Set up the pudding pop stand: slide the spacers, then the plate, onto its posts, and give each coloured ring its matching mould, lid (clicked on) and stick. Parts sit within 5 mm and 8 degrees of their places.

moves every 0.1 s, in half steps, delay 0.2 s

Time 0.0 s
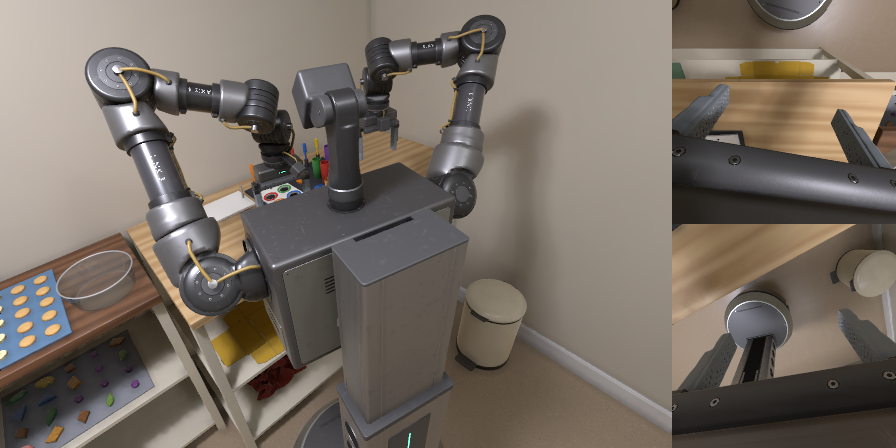C536 R523622506500600500589500547110e582546486 L459626441500600500412500453110e403538413

hold
B500500498
B500500493
B500500485
B501500476
R504500500 B501500469
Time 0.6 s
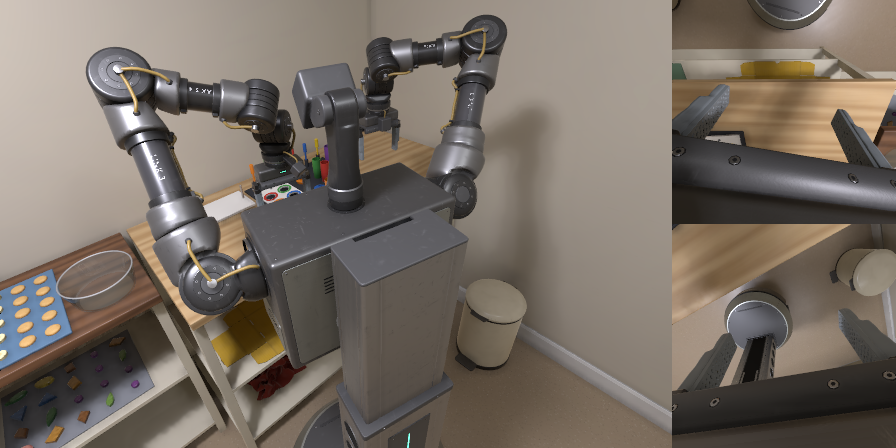C536 R524622506500600500589500545110e583546485 L459626441500600500411500455110e403538413

B501500463
B501500457
B501500450
L502500500 B501500444
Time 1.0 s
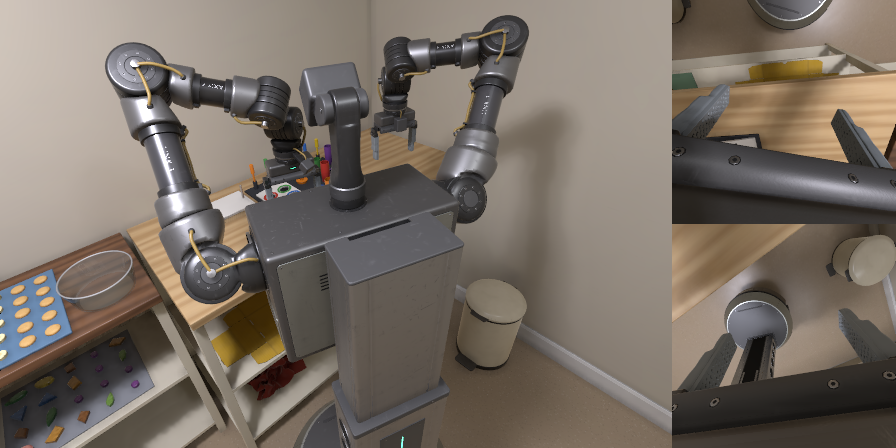C536 R537622504500600500593500536110e592546478 L466626446500600500407500464110e407538422

B501500438
R502500500 B501500433
B502500429
R502500498 B502500426
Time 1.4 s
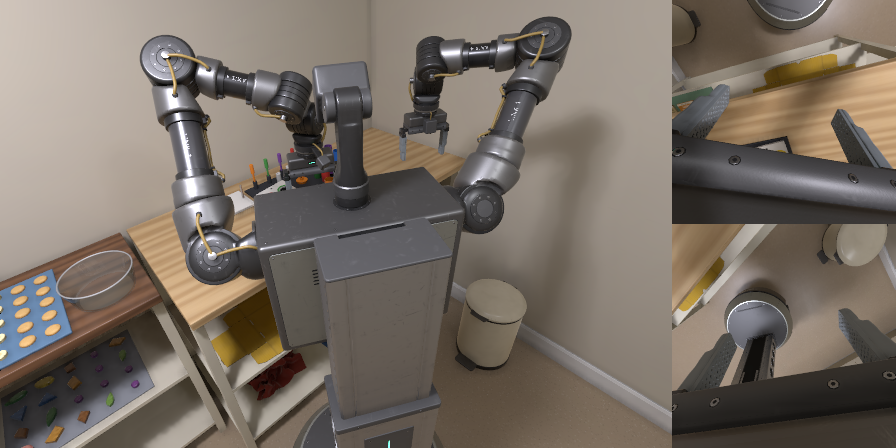C536 R559622496500600500598500520110e608546463 L479626452500600500402500480110e416538438

B502500422
B502500419
B502500419
B501500417
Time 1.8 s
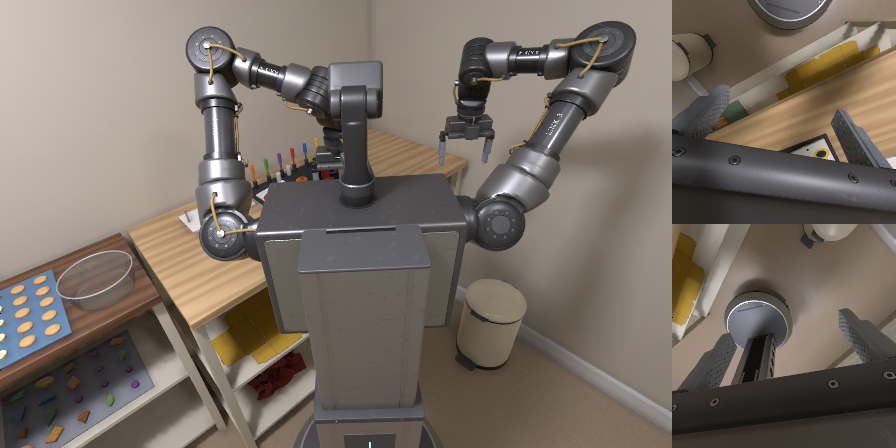C536 R585622481500600500600500497110e625546437 L497626456500600500400500503110e432538457

B501500416
R500498498 B502500418
B502500416
B502500419
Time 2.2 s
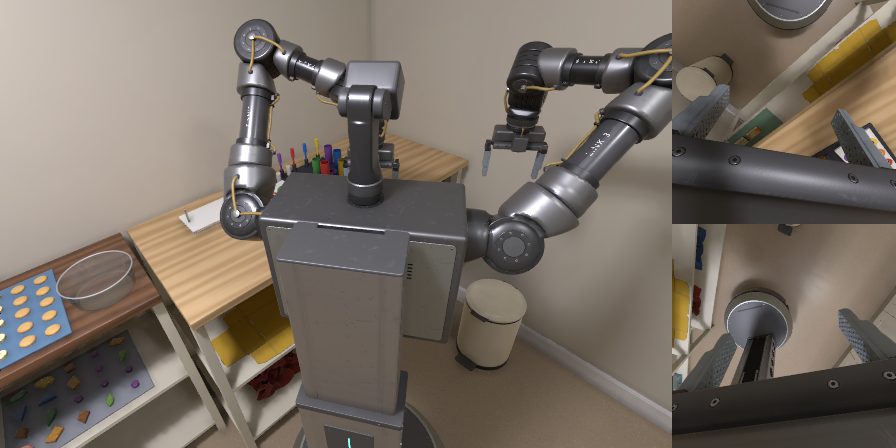C536 R608622458500600500596500472110e636546406 L517626456500600500404500528110e454538473

B502500422
B502500425
B502500428
B502500431
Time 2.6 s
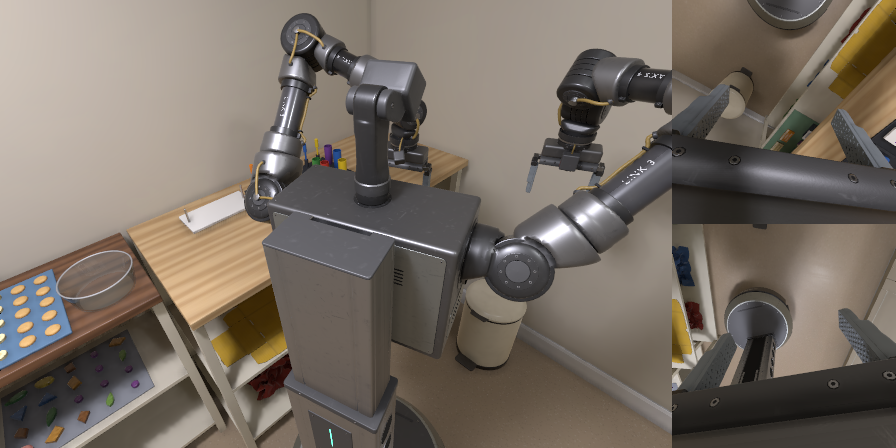C536 R625622431500600500586500449110e639546374 L536626451500600500414500550110e479538483

B501500438
B501500442
B501500448
B501500453
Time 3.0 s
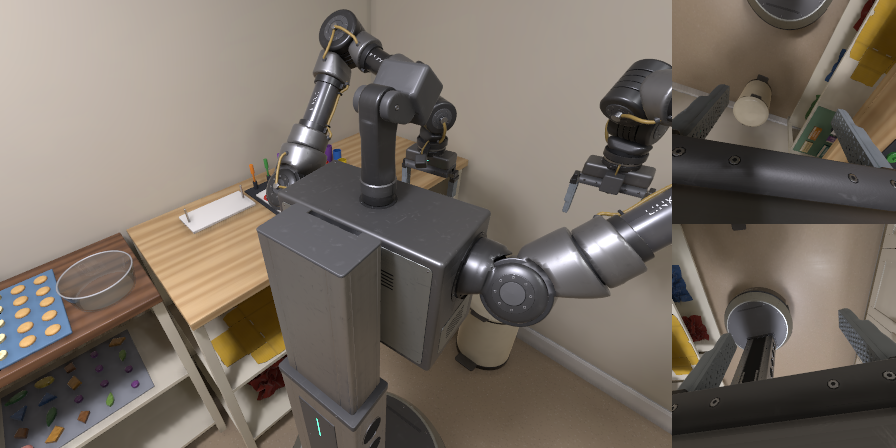C536 R633622406500600500574500433110e635546346 L550626444500600500426500567110e502538486

R498500502 B501500460
B501500467
B501500475
R500500502 L498500502 B500500482
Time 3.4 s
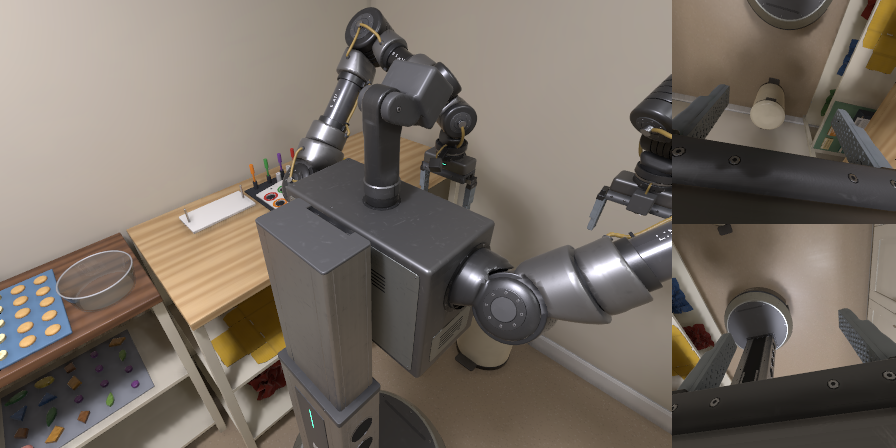C536 R636622389500600500565500424110e630546328 L558626437500600500435500576110e518538486

R498500504 B500500489
B502500497
B510500506
B522500515
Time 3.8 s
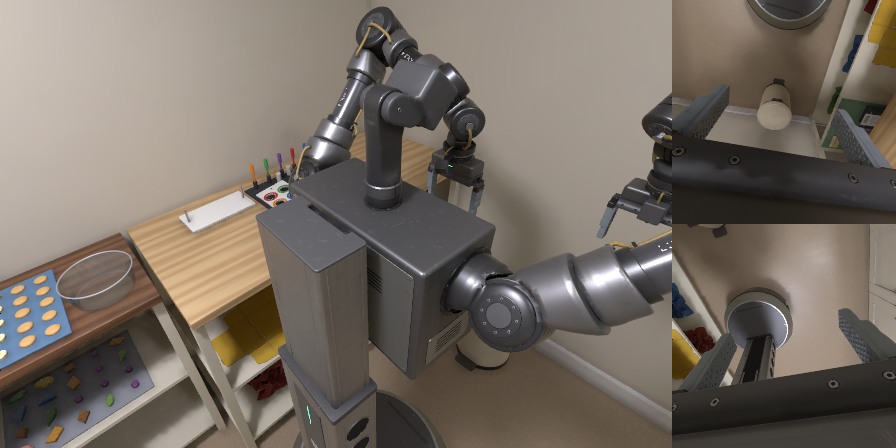C536 R636622383500600500561500421110e627546321 L561626435500600500439500579110e524538485

B536501523
R509504509 L507504509 B548501529
B555502533
R503500506 B560502537
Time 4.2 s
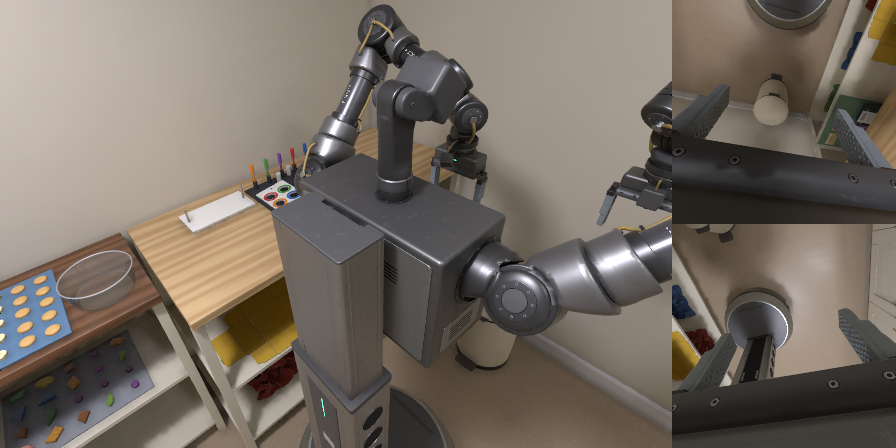C536 R644622396501600501565500424110e636546332 L566625444500600500435500576110e527538491

B561502537
B558502534
L498498500 B551501531
B542501526
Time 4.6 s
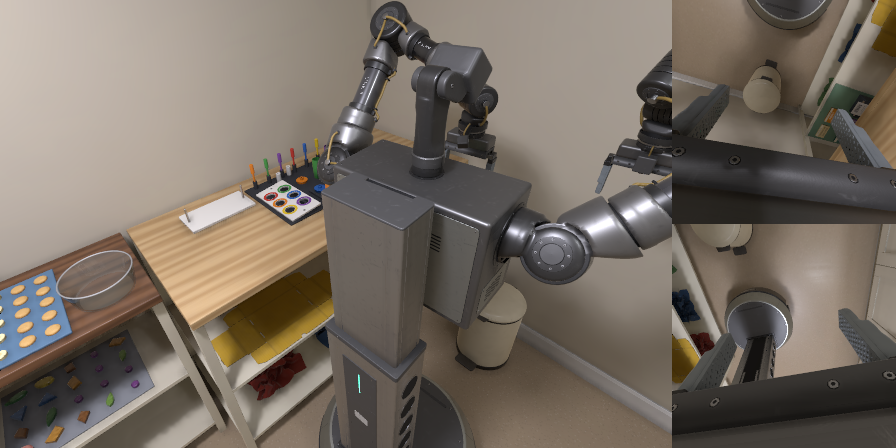C536 R662622430500600500573500432110e659546363 L579626469500600500427500568110e534538510

B531501519
R495496492 B517500511
hold
hold
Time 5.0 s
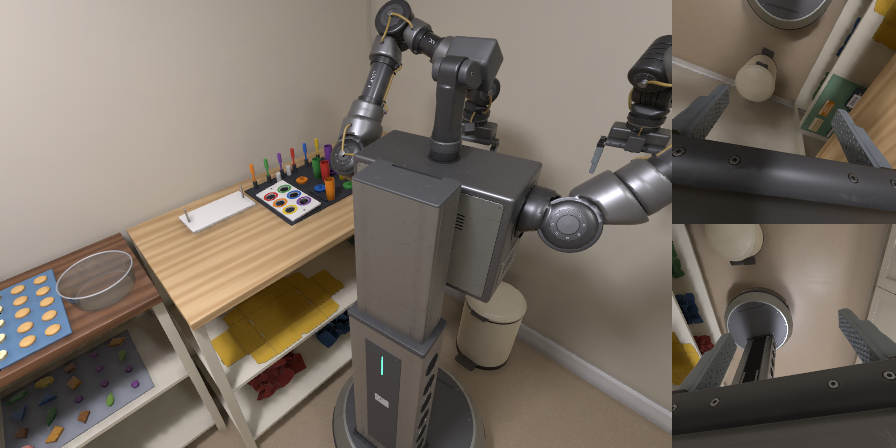C536 R671623452500600500578500437110e675546388 L586626485500600500422500563110e537538524

L497498492
hold
hold
hold
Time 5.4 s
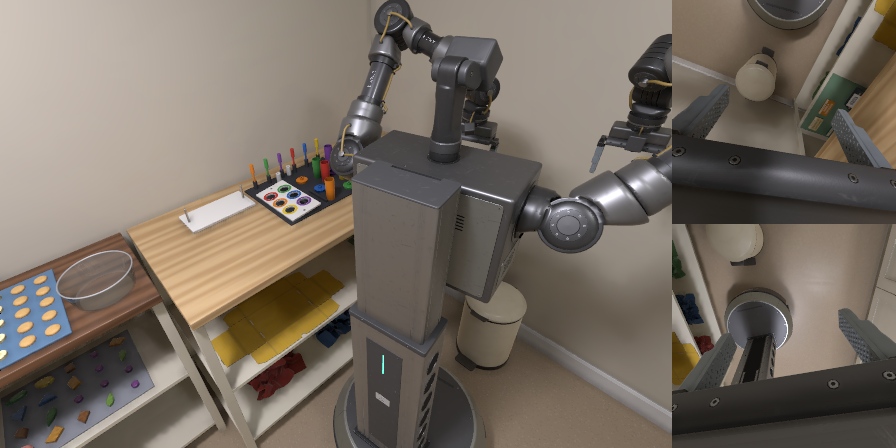C536 R670622450500600500578500437110e675546388 L585625483500600500422500563110e538538524

R500500498
hold
hold
hold
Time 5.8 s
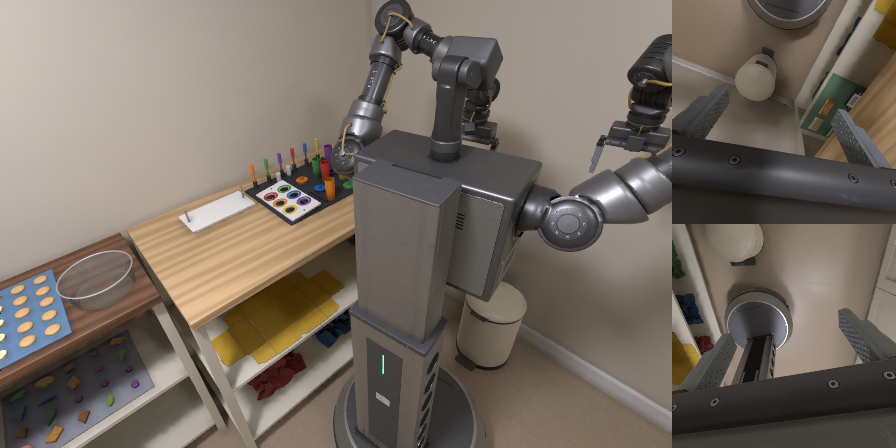C536 R671622451500600500578500437110e675546389 L585626484500600500422500563110e538538524

hold
hold
L500498498498498500500
L500498498494496501500
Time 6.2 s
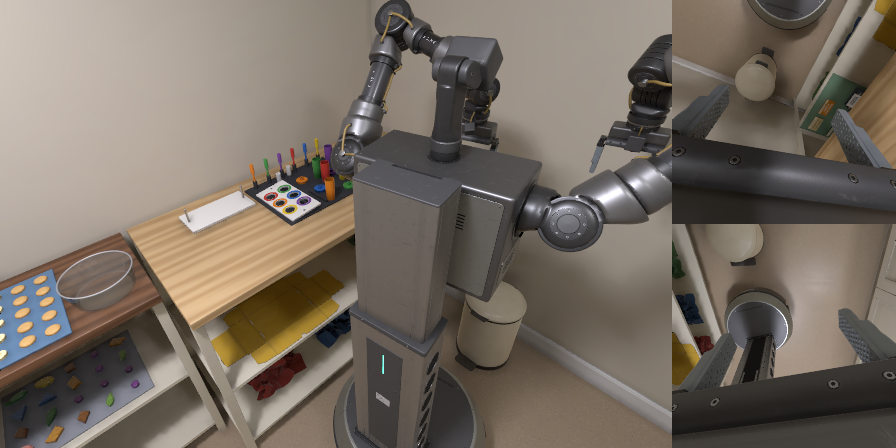C536 R671622451500600500578500437110e675546388 L586626484500600500422500563110e538538524

L502496498488492499500
L502494498482488500500
L502492498478482500500e485532546
L502490498474480501500e481540554
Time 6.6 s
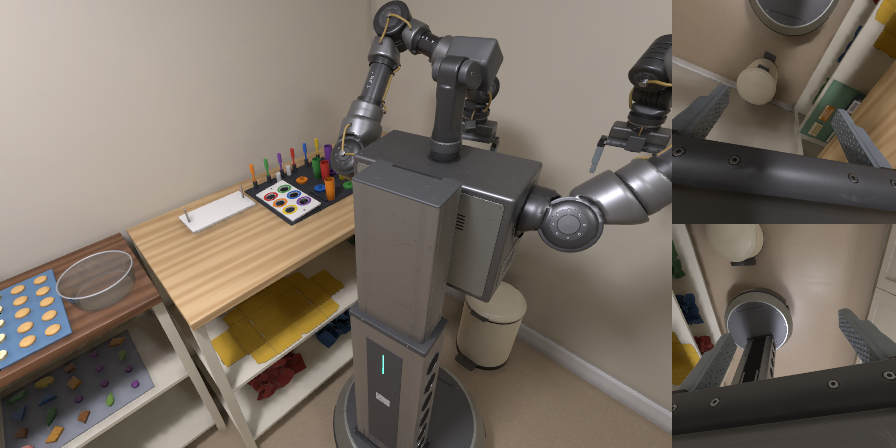C536 R671622451500600500578500437110e675546388 L586625484500600495420503560110e537539527

L502486502470476501500e474550563
L503484506464472504500
L501482512460468506500
L502480518456464506500e453576573
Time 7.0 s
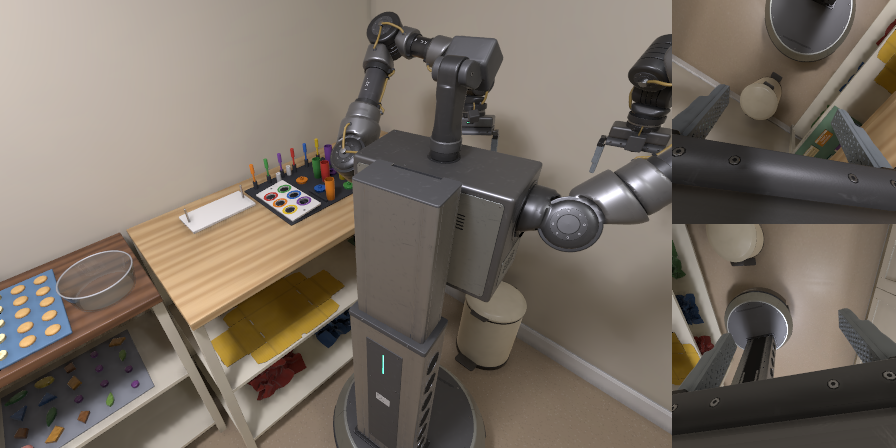C536 R671622451500600500578500437110e675546388 L586623484501597476412512546110e533547537

L501480528453462509500e447588574
L500480538449458511500e437598573
L495482551447456513500e426604566
L490484563443452518500e415612559
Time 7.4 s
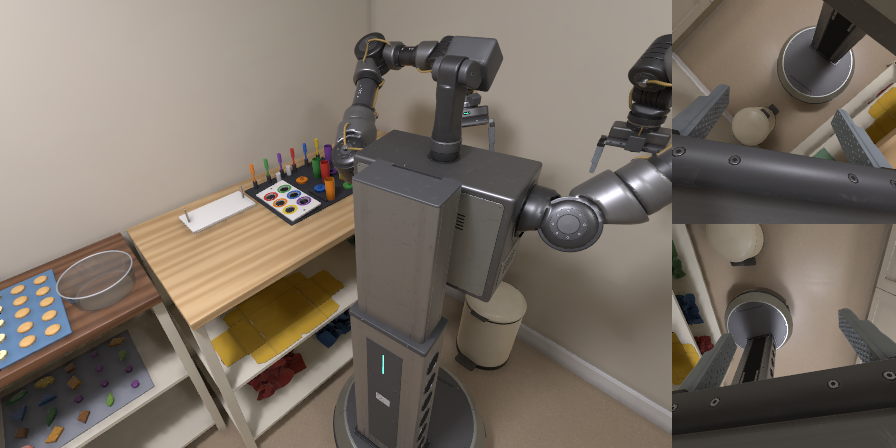C536 R671622451500600500578500437110e675546388 L587619488506586449403517518110e524561551

L483488574442452520500e406614548
L475496587442450522500e399614532
L464506600440448526500e385614520
L453516609441448528500e378610506
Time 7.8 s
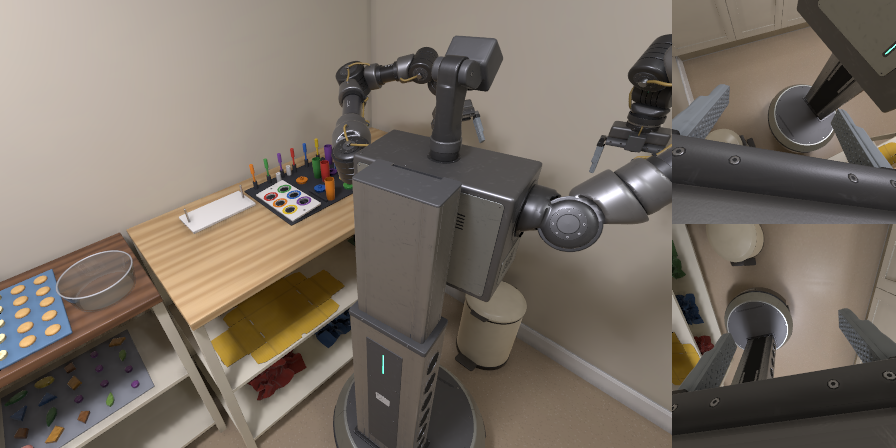C536 R671622451500600500578500437110e675546388 L585616501518562424402504481110e508582563

L438524619441446530500e370602487
L422532620441446532500
L404542620441446534500
L387548616443446536500
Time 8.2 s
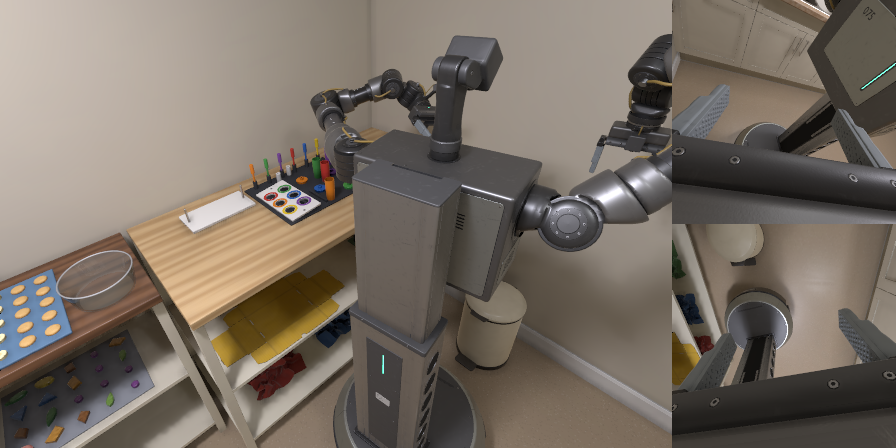C536 R671622451500600500578500437110e675546388 L575619523538534414417471452110e485604565

L371550612445446538500
L353548601448448539500
L342542586452450539500
L332532573456452541500
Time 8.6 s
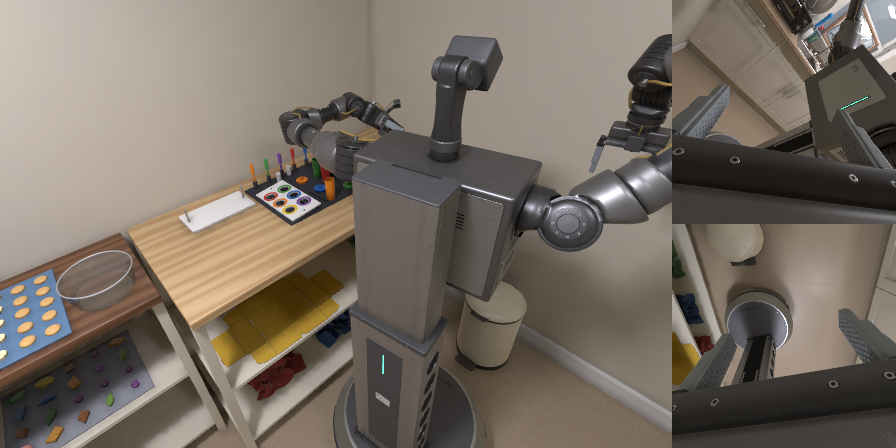C536 R671622451500600500578500437110e676546388 L555628544560517422445438444110e456615554

L331518557458454542500e406444407
L329502543460456544500e422422407
L334488531464458546500e441400411
L346480524467458550500e464390421
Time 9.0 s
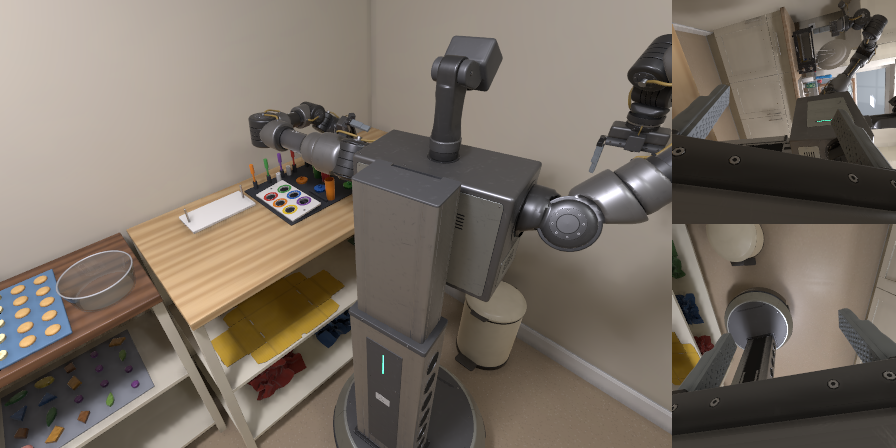C536 R671622451500600500578500437110e676546388 L518635561582516444489409459110e433609535

L361490518463458554500e483386435
L373510517458456561500e503390453
L381532516456452565500e517400470
L381540514456448567500e528410481
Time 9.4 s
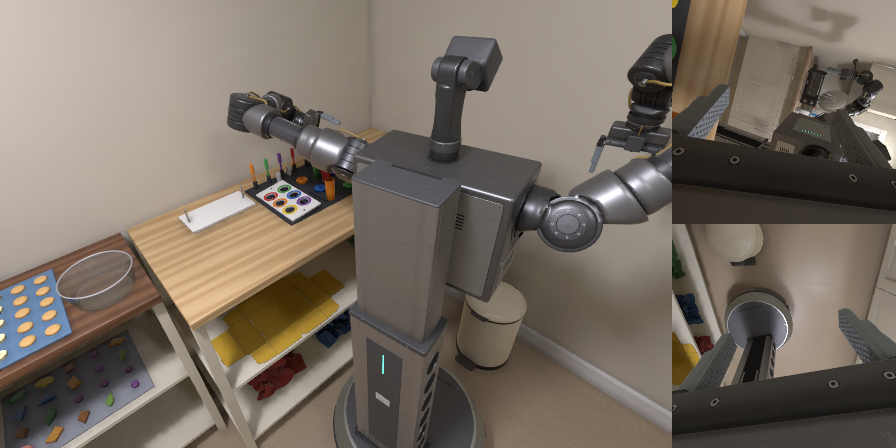C536 R671622451500600500578500437110e675546389 L488632566587534464531406486110e425588519

L382536510460448564500e535418490
L382524508464450562500e544420498
L388510505468452560500e551422503
L396498504474454557500
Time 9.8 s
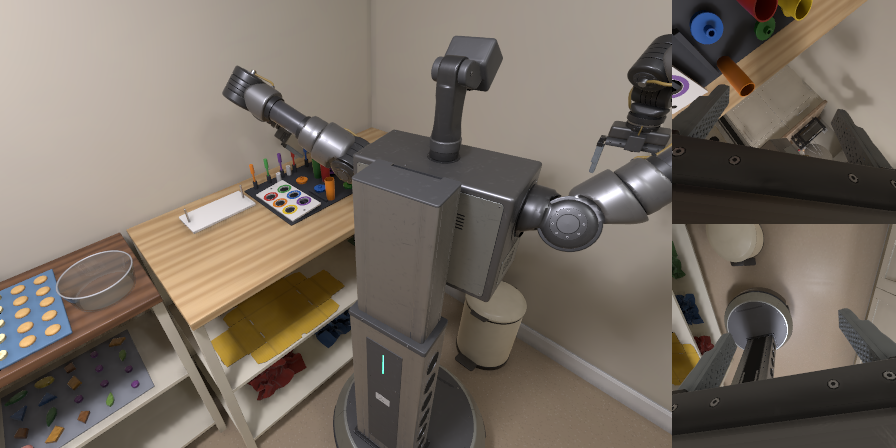C536 R671622451500600500578500437110e675546388 L464639569575563478566430528110e429570515

L406488505479458554500
L412480505483462550500e556444514
L422476506485466546500e558450516
L434474507488468541500e554458517
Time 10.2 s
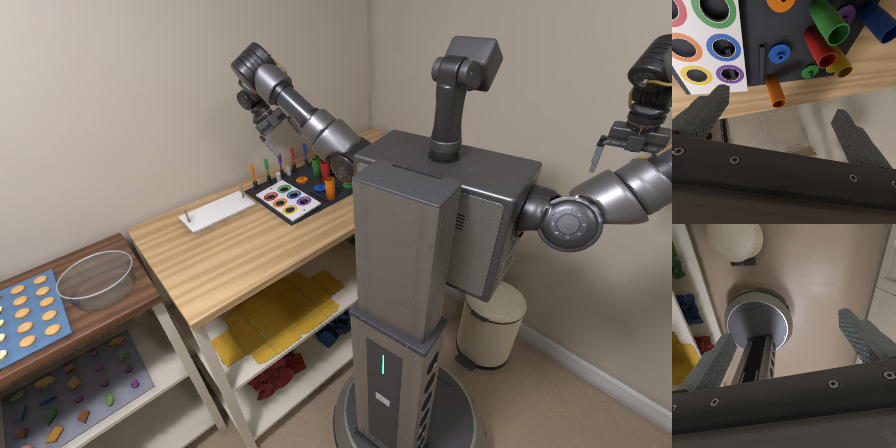C536 R671622451500600500578500437110e675546388 L444638570552584486573465559110e439556516

L445476510492472537500e548468515
L453476511495478533500e542474514
L463480508497482526500e536482515
L471484507498486522500e529486511
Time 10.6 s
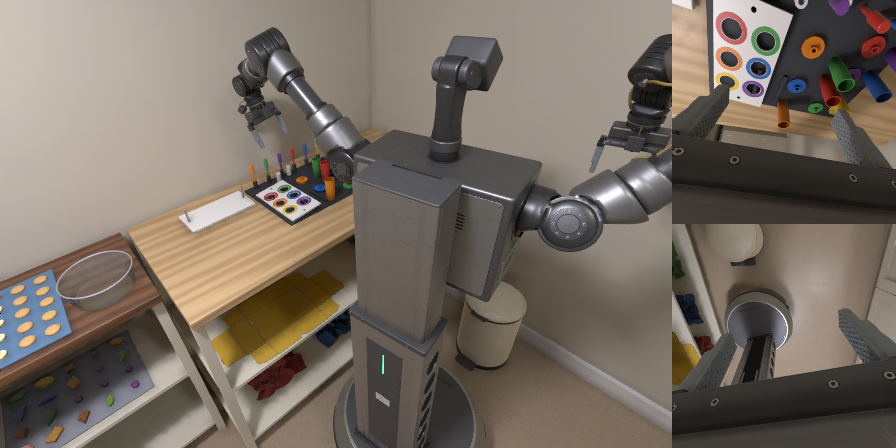C536 R671622451500600500578500437110e675546388 L431633572530595488565489575110e449547519

L477488506500488516500e523490510
L482490506499492512500
hold
L496498500500498504500
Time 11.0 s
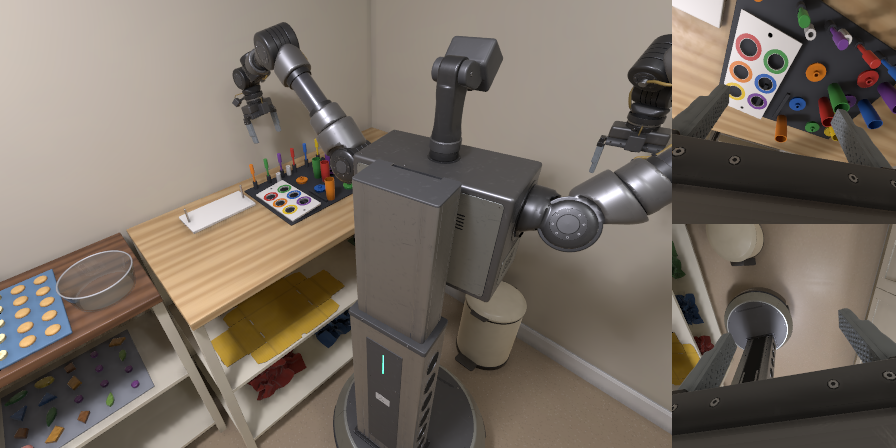C536 R671622451500600500578500437110e675546388 L426630574518598489558498581110e455545521

hold
hold
L500480500
L500462502500500500460
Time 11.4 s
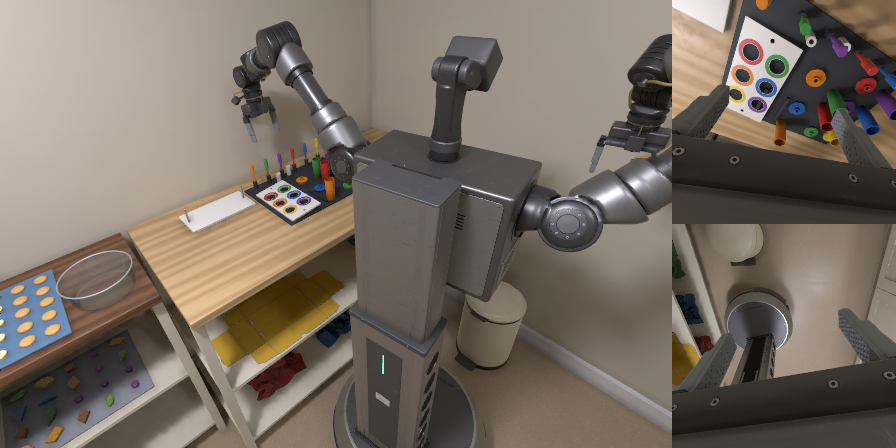C536 R671622451500600500578500437110e675546388 L425629574515598489557500582110e457544522

L505456508500496500460
L507464513500490500460
L508478517498478502500
L508494517498468504460
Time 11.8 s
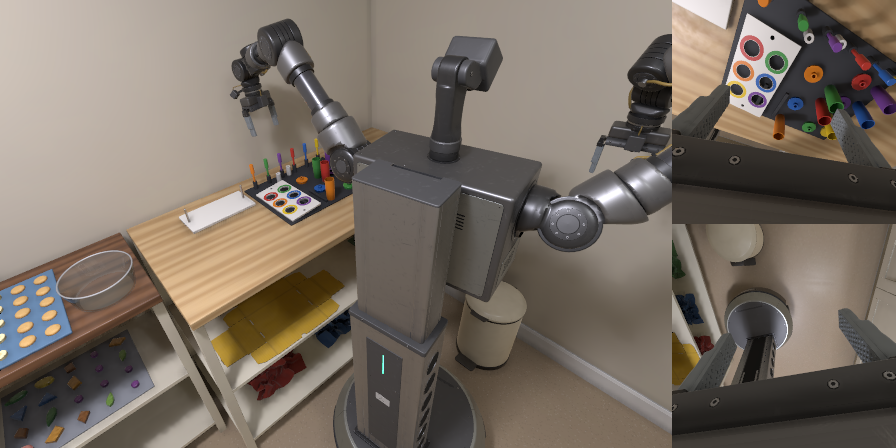C536 R671622451500600500578500437110e675546388 L425623575516598490555500583102e458542521

L508502519499460506460
L508502519499458506462
L508502521499456506500
L510504523499458506500
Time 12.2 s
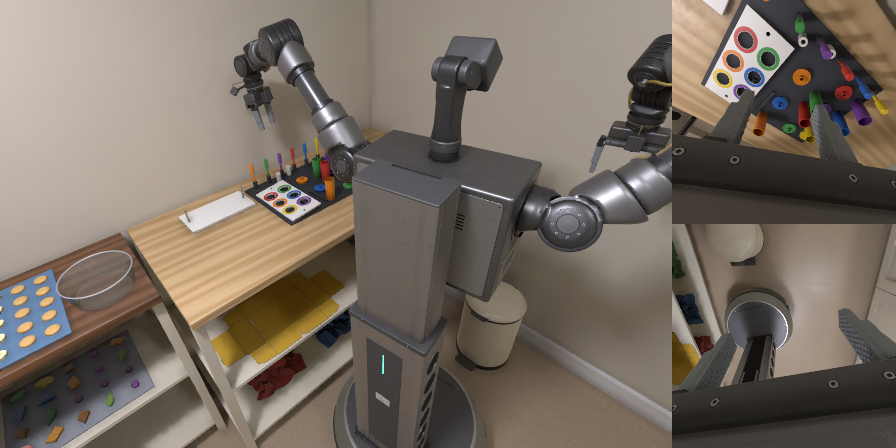C536 R671622451500600500578500437110e675546388 L427621578515599492536502593054e459542522

L511506525499458506500
L511506525498458504500
L511506525500458504500
L511504525501458506500
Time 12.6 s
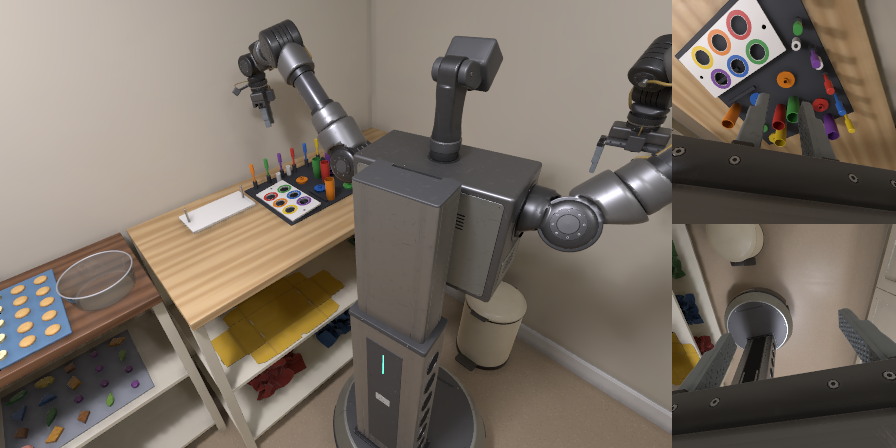C536 R671622451500600500578500437110e675546388 L429622583512599495507504600032e459544523

L510504523499458506500
L510504523499458506500
L511506525499458506500
L509506527499458506500
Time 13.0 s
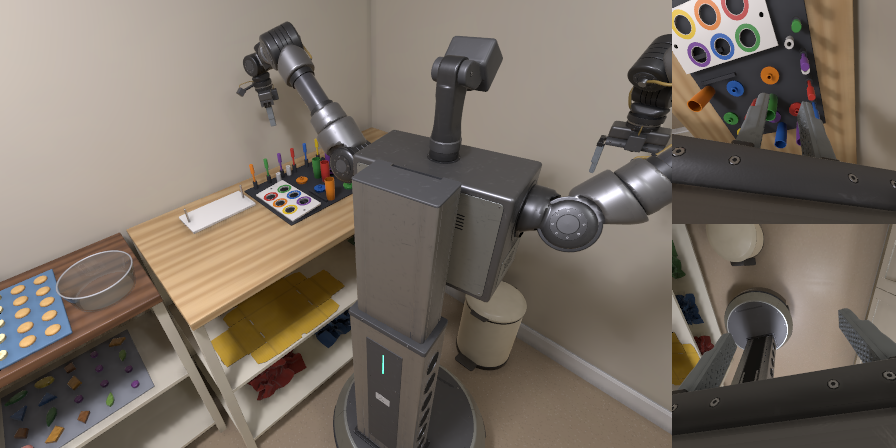C536 R671622451500600500578500437110e675546388 L431623588510600498478504597032e458545525

L508510523499458506500
L508514523499458506500
L508522519499458506500
L508528519498458504500
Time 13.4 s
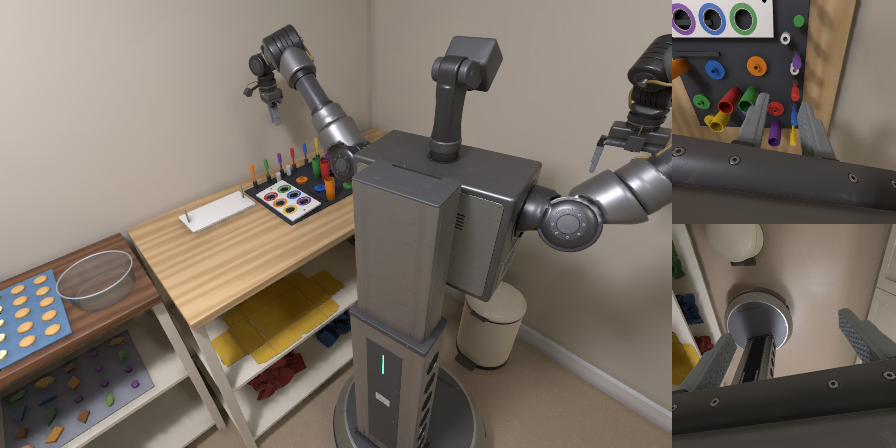C536 R671622451500600500578500437110e675546388 L433625593506600499451503587032e460548529

L508536517501458506500
L506544516501458506500
L507562513500466504500
L506580516500474502500
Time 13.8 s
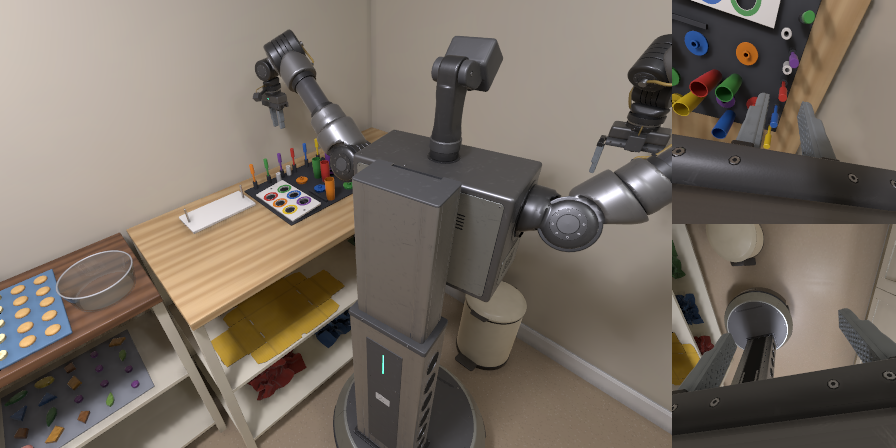C536 R671622451500600500578500437110e675546388 L434630596503600500430502572032e459552532

L505602514498486502500
L505616512
L505622508500500500500e474560521
L502618504
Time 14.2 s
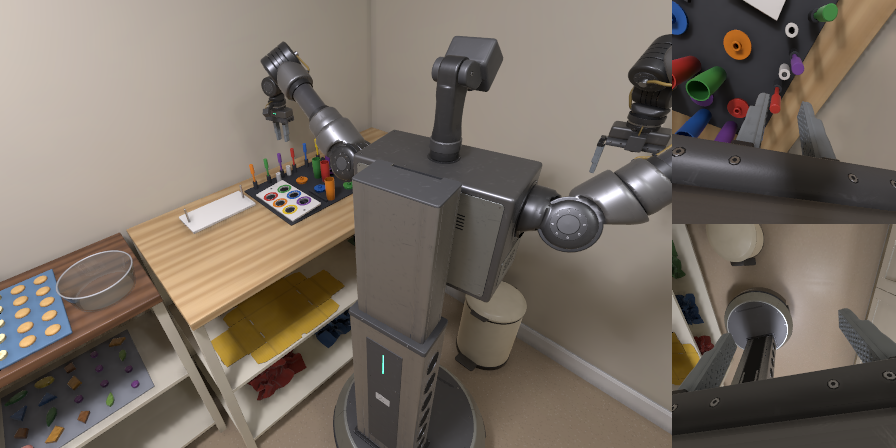C536 R671622451500600500578500437110e675546388 L435648599500600499418500557032e455560536

L502594500
L500562500
L500532500
hold
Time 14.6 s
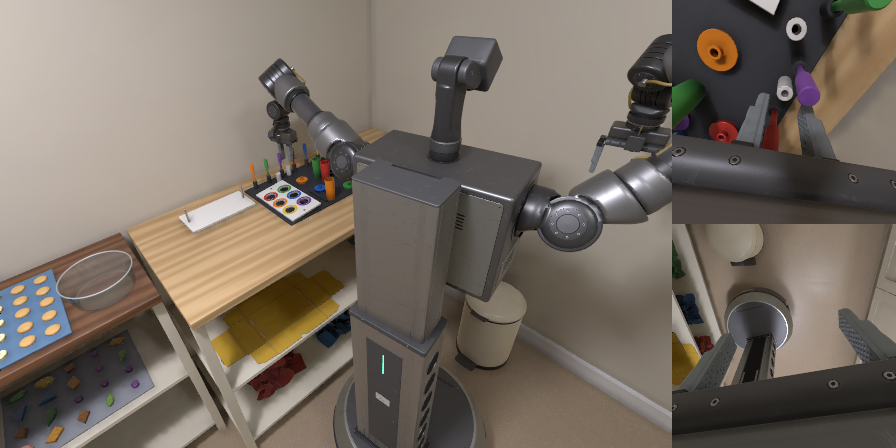C536 R671622451500600500578500437110e675546388 L436669600500600499418501557032e451572541

hold
hold
hold
L500508500
L498516500
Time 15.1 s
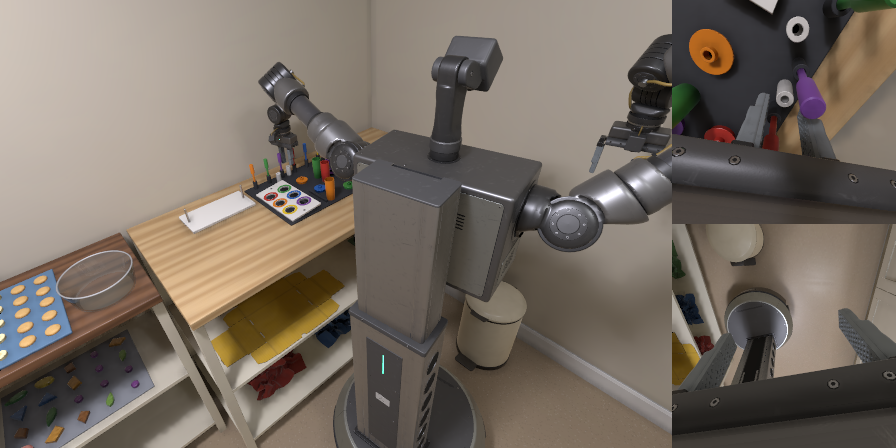C536 R671622451500600500578500437110e675546388 L436672600500600500418500557032e450575541

L498524498
L498524500
L500520500
L500512500
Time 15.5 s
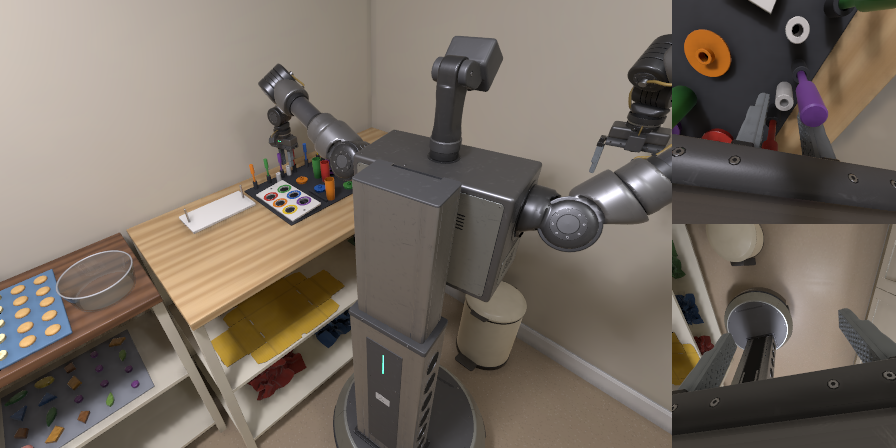C536 R671622451500600500578500437110e675546388 L436674600500600500418500557032e449576542

hold
hold
L500500500502500500483
hold
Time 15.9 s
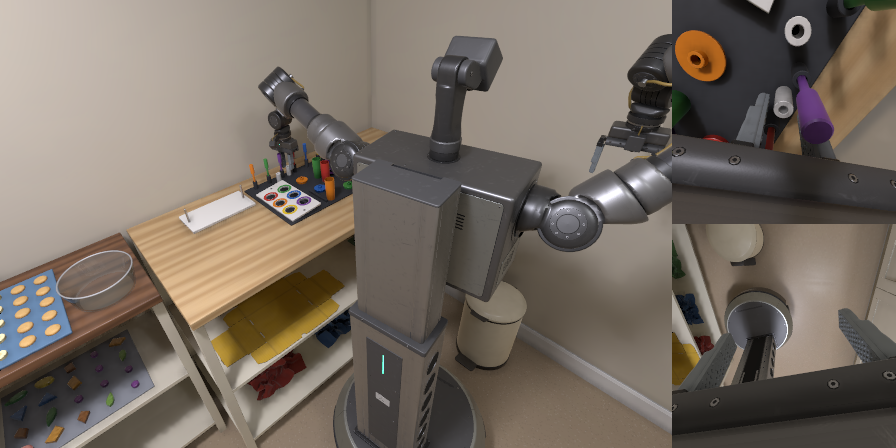C536 R671622451500600500578500437110e675546388 L436677600500600500418500557032e449578543

L500500500500500500500
hold
hold
hold
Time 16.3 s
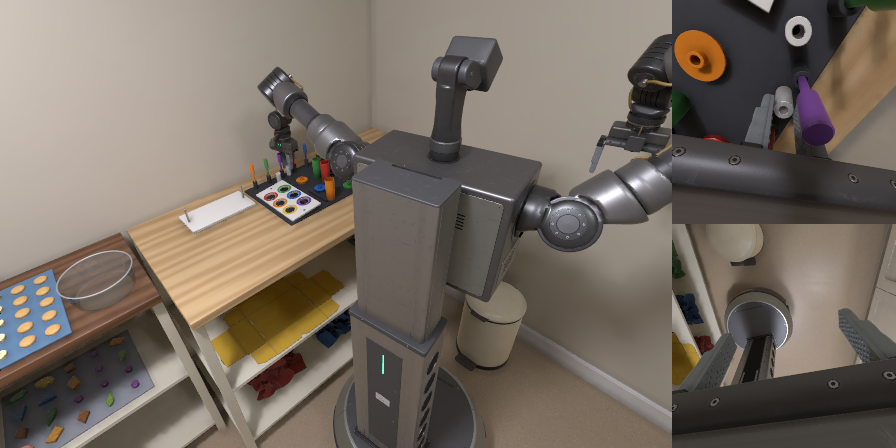C536 R671622451500600500578500437110e675546388 L436677600500600500418500557022e448578542

L500496498500500500494
L500480498
L500456500
L500422500
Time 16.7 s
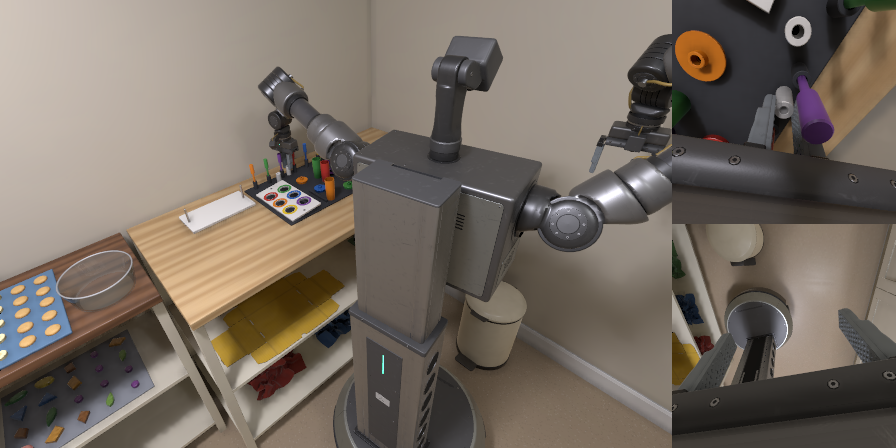C536 R671622451500600500578500437110e675546388 L436677600500600500418500557019e448578542

L500394498
L500376496
L497372494
L493374493
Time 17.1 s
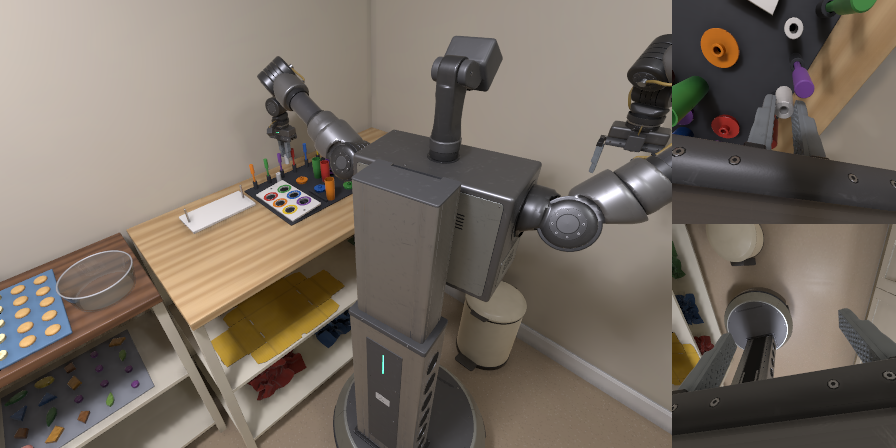C536 R671622451500600500578500437110e675546389 L436661600500600500418500557019e450570540

L489378487
L480398480
L469424467
L449464451e488470461
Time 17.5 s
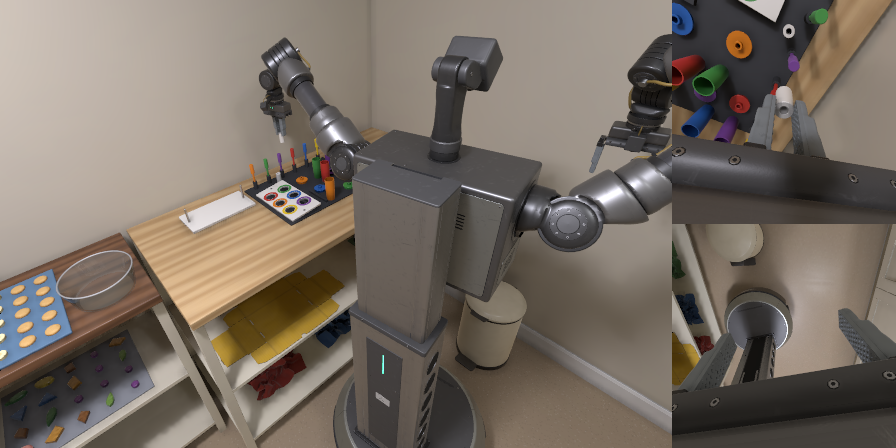C536 R671622451500600500578500437110e675546389 L434636598500600500418500557019e456557535

L431496433e465480449
L420516422
L415518414
L413518412
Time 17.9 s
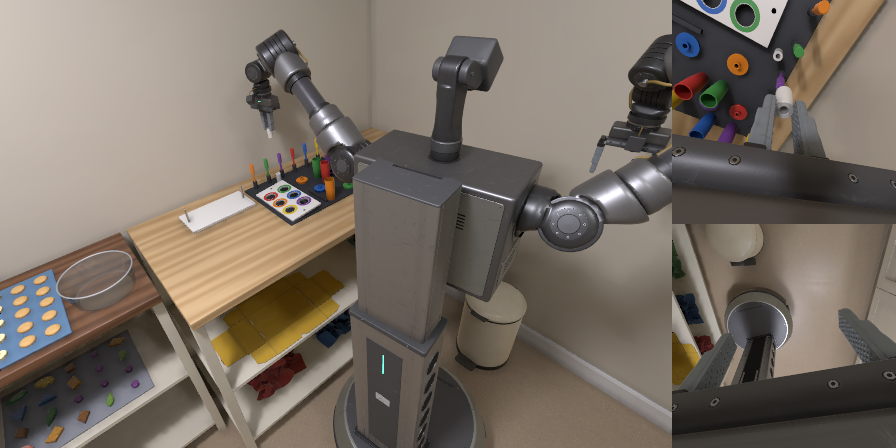C536 R671622451500600500578500437110e675546389 L423630588500600500418500557019e454551528

L413518412
L413518412
L411518410
L411518410
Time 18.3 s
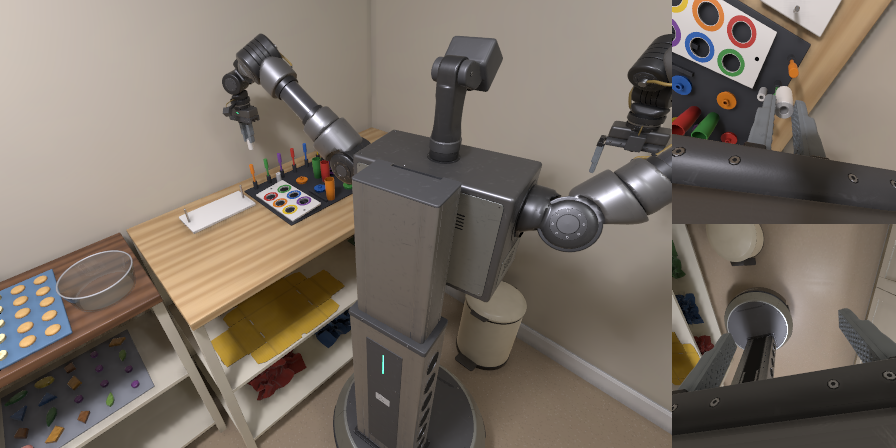C536 R671622451500600500578500437110e675546388 L406634571501600500418500557019e444551516

L411518412
L413518412
L413518412
L413518412
